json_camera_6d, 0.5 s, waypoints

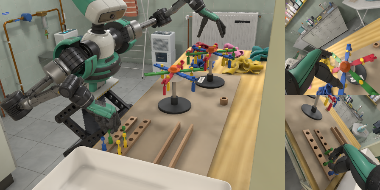R -124 127 1019, 7 89 44, 99 -10 5, 7, tips 15 36 124, 24 58 125, 6 59 125, -10 41 61, -21 40 55. L 348 -305 1412, 7 90 44, -97 -5 25, 96, tips 15 12 123, 21 -106 124, 4 -106 125, -13 -107 122, -28 -104 102. Base. Camera 640, -7 -89 -44
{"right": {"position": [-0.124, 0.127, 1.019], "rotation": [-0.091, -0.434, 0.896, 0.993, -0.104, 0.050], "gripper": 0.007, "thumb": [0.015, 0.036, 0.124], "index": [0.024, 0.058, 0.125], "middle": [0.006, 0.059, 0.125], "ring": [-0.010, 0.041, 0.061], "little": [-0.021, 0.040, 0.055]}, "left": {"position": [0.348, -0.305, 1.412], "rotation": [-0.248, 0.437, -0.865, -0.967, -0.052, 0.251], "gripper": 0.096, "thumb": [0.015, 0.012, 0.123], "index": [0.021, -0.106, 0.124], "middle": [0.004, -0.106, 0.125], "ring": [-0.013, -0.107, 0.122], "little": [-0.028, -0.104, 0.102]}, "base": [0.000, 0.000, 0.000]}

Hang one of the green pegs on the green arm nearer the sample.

{"right": {"position": [-0.115, 0.078, 0.992], "rotation": [-0.113, -0.431, 0.895, 0.991, -0.114, 0.070], "gripper": 0.000, "thumb": [0.015, 0.039, 0.123], "index": [0.023, 0.057, 0.125], "middle": [0.006, 0.057, 0.124], "ring": [-0.010, 0.041, 0.061], "little": [-0.021, 0.040, 0.055]}, "left": {"position": [0.348, -0.305, 1.412], "rotation": [-0.248, 0.437, -0.865, -0.967, -0.052, 0.251], "gripper": 0.096, "thumb": [0.015, 0.012, 0.123], "index": [0.021, -0.106, 0.124], "middle": [0.004, -0.106, 0.125], "ring": [-0.013, -0.107, 0.122], "little": [-0.028, -0.104, 0.102]}, "base": [0.000, 0.000, 0.000]}
